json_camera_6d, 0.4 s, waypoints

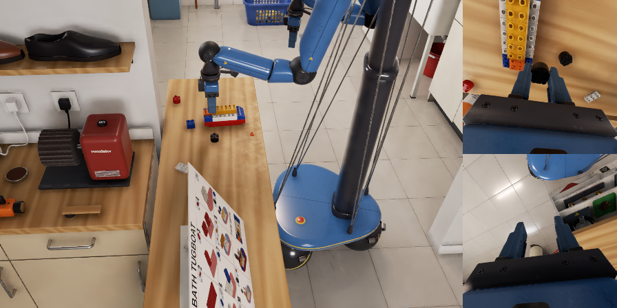R 268 -492 1868, 0 75 67, -22 65 -73, 50. L -73 -176 1590, 0 75 66, 11 66 -75, 30. Base. Camera 1034, 0 -75 -67
{"right": {"position": [0.268, -0.492, 1.868], "rotation": [0.974, 0.149, -0.168, -0.225, 0.649, -0.727], "gripper": 0.050}, "left": {"position": [-0.073, -0.176, 1.590], "rotation": [0.994, -0.071, 0.077, 0.105, 0.656, -0.748], "gripper": 0.030}, "base": [0.000, 0.000, 0.000]}

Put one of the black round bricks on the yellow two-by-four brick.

{"right": {"position": [0.267, -0.492, 1.869], "rotation": [0.974, 0.149, -0.168, -0.225, 0.649, -0.727], "gripper": 0.050}, "left": {"position": [-0.061, -0.198, 1.636], "rotation": [0.991, -0.092, 0.098, 0.134, 0.662, -0.737], "gripper": 0.000}, "base": [0.000, 0.000, 0.000]}
